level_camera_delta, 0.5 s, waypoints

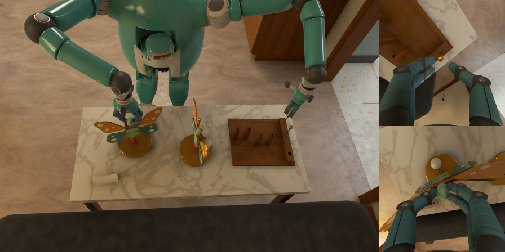R -176 998 595, 0 100 -1, 99 0 -11, 16, tips 0 -17 145, 12 16 146, -12 16 146. L 511 1046 702, 0 100 0, 68 0 74, 26, tips 0 22 145, 12 -21 146, -12 -21 147. Base. Camera 1193, 5 86 50, 100 -6 0

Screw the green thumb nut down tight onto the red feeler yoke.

R503499501500626499486t500510496i500492497m500494498 L500500500500501500500t500499500i500501500m500500500 B501500500
